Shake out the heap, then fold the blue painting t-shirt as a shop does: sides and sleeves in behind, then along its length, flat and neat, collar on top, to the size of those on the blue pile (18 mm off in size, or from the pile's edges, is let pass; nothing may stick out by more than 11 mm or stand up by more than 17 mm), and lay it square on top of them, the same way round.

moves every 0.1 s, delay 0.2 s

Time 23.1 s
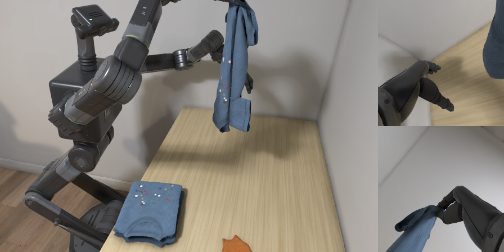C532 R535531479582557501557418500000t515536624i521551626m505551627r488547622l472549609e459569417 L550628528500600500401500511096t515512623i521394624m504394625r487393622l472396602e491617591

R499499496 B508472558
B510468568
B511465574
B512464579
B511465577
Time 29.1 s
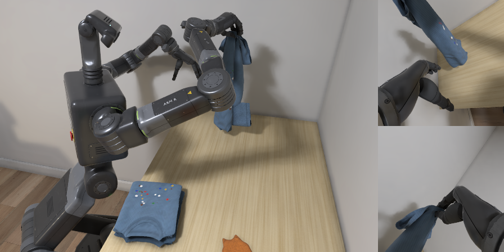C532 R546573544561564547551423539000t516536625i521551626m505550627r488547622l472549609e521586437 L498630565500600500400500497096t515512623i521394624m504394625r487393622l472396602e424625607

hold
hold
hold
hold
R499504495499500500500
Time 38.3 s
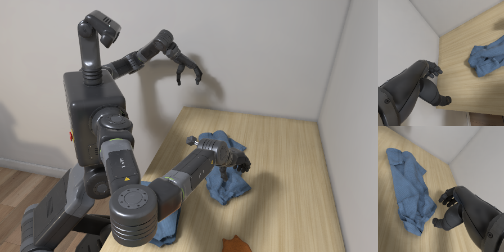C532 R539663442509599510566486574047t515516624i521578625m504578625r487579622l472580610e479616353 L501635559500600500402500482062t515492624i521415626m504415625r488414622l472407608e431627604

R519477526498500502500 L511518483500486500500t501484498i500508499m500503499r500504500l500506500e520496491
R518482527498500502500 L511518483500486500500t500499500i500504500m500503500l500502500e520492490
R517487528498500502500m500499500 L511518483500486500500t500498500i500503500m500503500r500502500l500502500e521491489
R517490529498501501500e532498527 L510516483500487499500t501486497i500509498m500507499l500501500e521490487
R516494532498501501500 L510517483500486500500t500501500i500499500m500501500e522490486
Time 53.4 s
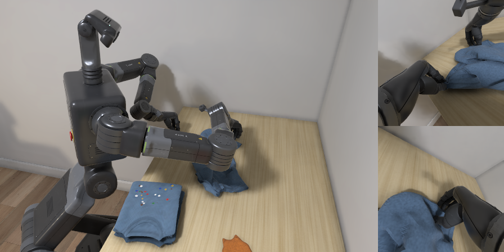C532 R546692531502600502567497574022t515525625i521565625m504560625r487558622l472567610e525637433 L485687538537593498435524428000t515460626i521448626m506449626r488453622l473451609e448626594

Rt500507500i500493500m500495500r500494500l500494500
Rt500507500i500493500m500495500r500494500l500494500
Rt500507500i500494500m500495500r500495499l501494500
Rt501508499i500493499m500494499l501493499
Rt501509499i500493499m500494499l500494499
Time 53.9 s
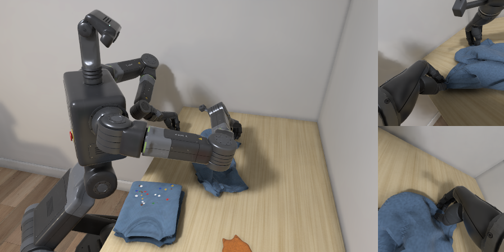C532 R546692531502600503567497574008t514532625i521557626m504553626r487549622l472558610e525637433 L485687538537593498435524428000t515460626i521448626m506449626r488453622l473451609e448626594

Rt501508499i500494499l500494500
Rt500503499m500499500
Rt502518494i499491497m500494498
R499502499t504532486i498484493m501490495
Rt506542478i498479489m501488493
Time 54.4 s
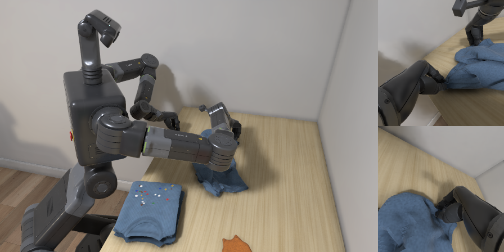C532 R546692531502600503567496574000t515535625i521551626m504549626r487547621l472550610e525637432 L485687538537593498435524428000t515460626i521448626m506449626r488453622l473451609e448626594

Rm501488493
Ri495479490
Ri497477489
R500502499i497477489
Rt505539479i497477489
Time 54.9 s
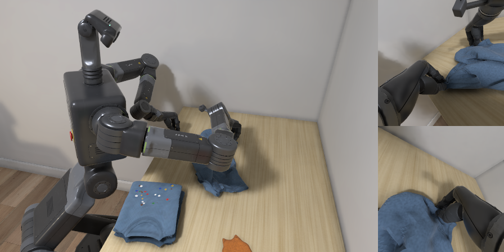C532 R546692531503600503567496574000t515539625i522551626m506549626r487547621l472549609e525637432 L485687537537593498435524428000t515460626i521448626m506449626r488453622l473451609e448626594

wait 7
R499503499
hold
R499502499
hold
hold
hold
hold
R501497499500499500500
R502494499
R505488498501498499500
R506483497502496498500
R509482497502495498500
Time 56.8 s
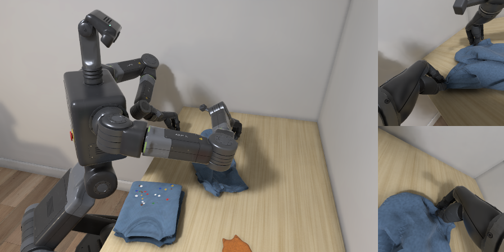C532 R547691531502600503566497575000t516539625i522551626m506549626r487547621l472549609e525637432 L486687538537593498435524428000t515460626i521448626m506449626r488453622l473451609e448626594

R510487496502495499500
R512493496502495499500
R514497496502495499500
R515498496502494499500
R517499495502494498500
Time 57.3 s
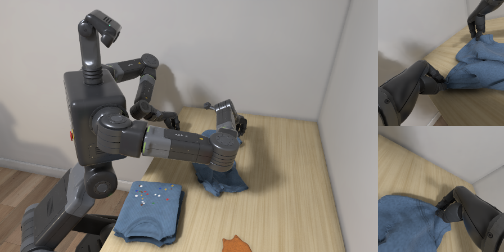C532 R552685530505600506559492580000t516539625i522551626m506549626r487547621l472549609e526634429 L485687537537593498435524428000t515460626i521448626m506449626r488453622l473451609e448626594

R517499495502494498500
R518499495502494499500
R520499495503494499500
R522499494503494498500
R523500494502494498500
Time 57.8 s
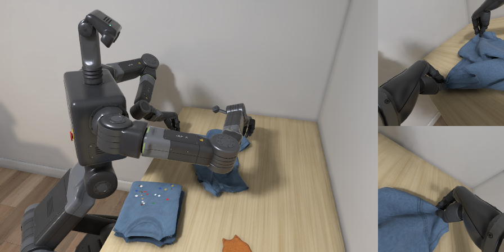C532 R562685528505599510550489586000t516539625i522551626m506549626r487547621l472549609e526634426 L486687537537593498435524428000t515460626i521448626m506449626r488453622l473451609e448626594

R523499494502494499500
R522499495502494499500
R521499495502495499500
R516499496501496499500
R512499497501497499500
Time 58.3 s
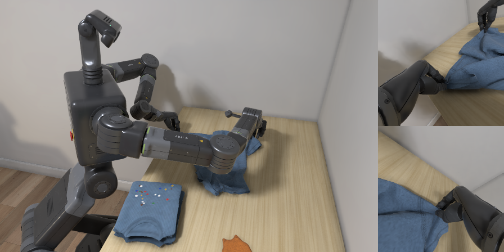C532 R574685526506599515540484590000t516539625i522551626m506549626r487547621l472549609e526635427 L486687537537593498435524428000t515460626i521448626m506449626r488453622l473451609e448626594

R506499498
hold
hold
hold
hold
hold
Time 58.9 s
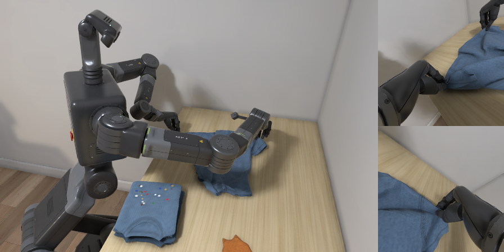C532 R578685525506598516537483591000t516539625i522551626m506549626r487547621l472549609e526636429 L486687537537593498435524428000t515460626i521448626m506449626r488453622l473451609e448626594

R500498499
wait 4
Lt505459478i498523489m499511494
Lt503473487i499512494m499502496r499493501l498493501
Lt501501497i500491499m499486499r499479502l497481502
Lt500523499i500481499m500473501r498470501l499475500
Lt500529500i499479500m500477501r501480500
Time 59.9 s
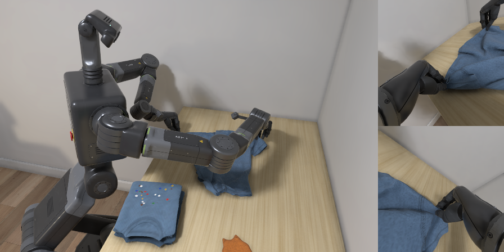C532 R578685525506598516537483591000t516539625i522551626m506549626r487547621l472549609e526636429 L486687537537593498435524428000t515459625i521447626m504449625r487451622l472449610e448626594

Li500481500r502492498
Lt500508500i500491500r501497498l502493499
Li500497500
hold
Lr500499500l500499500
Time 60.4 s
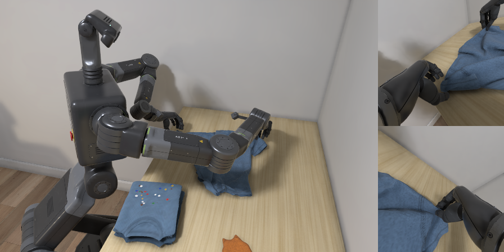C532 R578685525506598516537483591000t516539625i522551626m506549626r487547621l472549609e526636429 L486687537537593498435524428048t515485624i521422625m504422625r488424622l472423610e448626594

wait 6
L499498500
L500495500500499502500
L501491501500498505500
L502487503500497508500
L503484505500495510500
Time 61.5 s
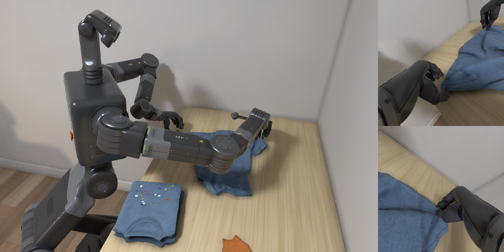C532 R578685525506598516537483591000t516539625i522551626m506549626r487547621l472549609e526636429 L486685538534594498436522427047t515484624i521422626m504422625r487422622l472420609e448625594

L504482506501494512500
L505481507501493513500e503479499
Re501496501 L509482507500490512500e507474495
L512483506500488510500e510472491
L515485505501487508500e513472487
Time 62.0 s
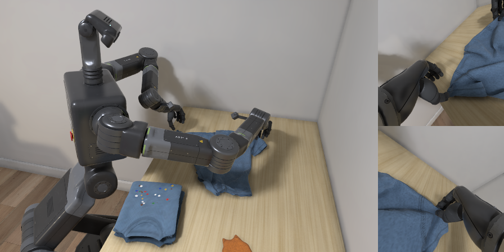C532 R578685525506599516537483591000t516539625i522551626m506549626r487547621l472549609e526636429 L488677541515599502441510420047t515484624i521422626m504422625r487422622l472420609e449615594

L515487504501488506500e512474486
L514490504501491505500e509478488
L510493503501493504500e507485491
L505497502e504493495
hold
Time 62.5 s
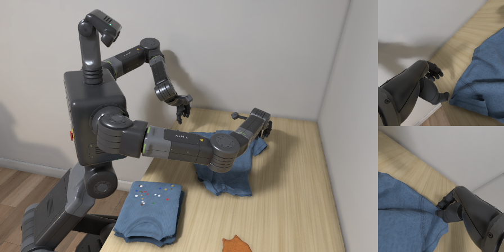C532 R578685525506598516537483591000t516539625i522551626m506549626r487547621l472549609e526635429 L495672544503600505456505410047t515484624i521422626m504422625r487422622l472420609e454603588

R499498500
hold
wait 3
L499499499
hold
hold
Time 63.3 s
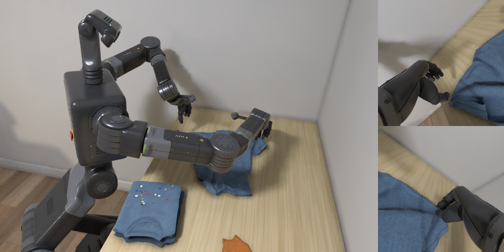C532 R578685525506598516537483591000t516539625i522551626m506549626r487547621l472549609e526635429 L495672544503600505457505410047t515484624i521422626m504422625r487422622l472420609e455603588

hold
L500502500500499500500t500499500i500501500m500501500r500504500l500504500e502500498
L501506500500497500500t501490499i500506499m500503499e504498496
L502511500500495500500t500498500i500503500m500502500r500502500l500501500e507496492
L502513499500494500500t500494500i500504500m500502500r500501500l500501500e508500492
L502517500499493500500t501483496i500509498m500506499e508508493
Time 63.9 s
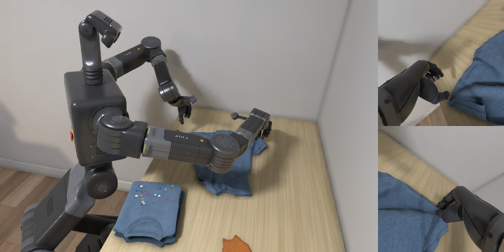C532 R578685525506598516537483591000t516539625i522551626m506549626r487547621l472549609e526635428 L496674544502600505461505408038t515479624i521426625m504424625r487425622l472423609e456602586

L503519500499492500500t500498500i500502500m500501500
L503520501499491500500t500506501i500497501m500500501
L503519500500491500500i500495501m500499501
L503518499500492500500
L503516499500493500500
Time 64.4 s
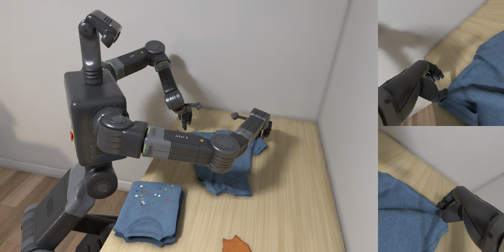C532 R578685525506598516537483591000t516539625i522551626m506549626r487547621l472549609e526635429 L498684544501600504474504403036t515478624i521427626m504426626r487426622l472424609e461608583

L502513500499495500500
L500509500499496500500
hold
L499501500
hold
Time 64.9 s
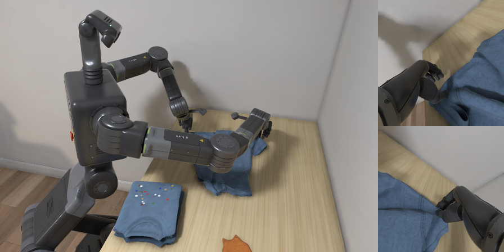C532 R578685525506598516537483591000t516539625i522551626m506549626r487547621l472549609e526635428 L499690543500600503482503402038t515479625i521427625m504427626r487426622l472424609e462613581

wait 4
L499500500
L499501500
L499502500
L499502500
L499502500
hold
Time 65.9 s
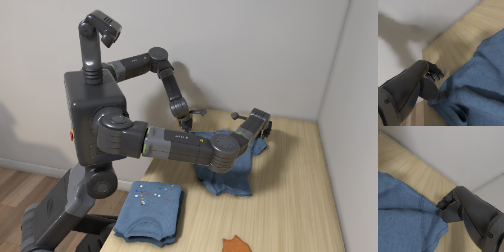C532 R578685524506598516537483591000t516539625i522551626m506549626r487547621l472549609e526635428 L499691543500600503483503402038t515479625i521427625m504427626r487426622l472424609e463614581

L499501500
L499502501
L499503501t500501500
hold
L499502500
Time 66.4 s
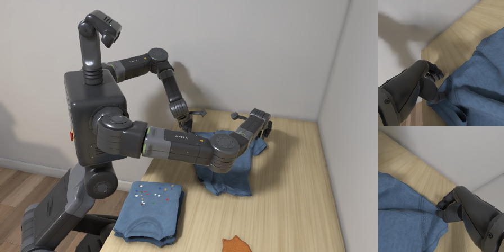C532 R578685524506598516537483591000t516539625i522551626m506549626r487547621l472549609e526635428 L499692543501600503482503402038t515480624i521427625m504427626r487426622l472424609e463614581

hold
L499502500501500500500
hold
Lt501500500m500501500
Lt501496500i500505500m500506500r500505500l500505500
hold
L498501501t501496500i500505500m500506500r500505500l500505500
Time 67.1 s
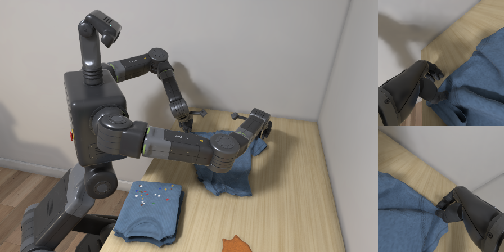C532 R578685524506598516537483591000t516539625i522551626m506549626r487547621l472549609e526635429 L499692543501600503482503402036t514480624i521428625m504428626r487427622l472425609e463615581

Lt501496500i500505500m500506500r500505500l500505500
Lt501496500i500505500m500506500r500505500l500505500
Lt501496500i500505500m500506500r500505500l500505500
Lt501495500i500505500m500506500r500505500l500505500
Lt500495500i500505500m500506500r500505500l500505500
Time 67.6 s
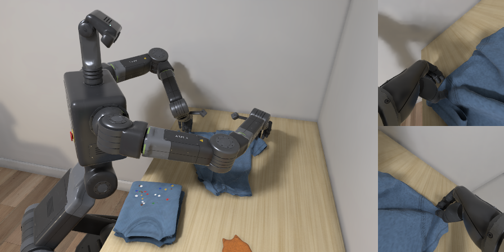C532 R578685524506598516537483591000t516539625i522551626m506549626r487547621l472549609e526635429 L499692543501600503482503402025t515476624i521436625m504438626r487435622l472433609e463615581

Lt500495500i500505500m500506500r500505500l500506500
Lt500494500i500506500m500506500r500505500l500506500
Lt500494500i500506500m500506500r500505500l500506500
Lt501494500i500506500m500506499r500505500l501506500
Lt501493499i500506499m500506499r500505500l501506500
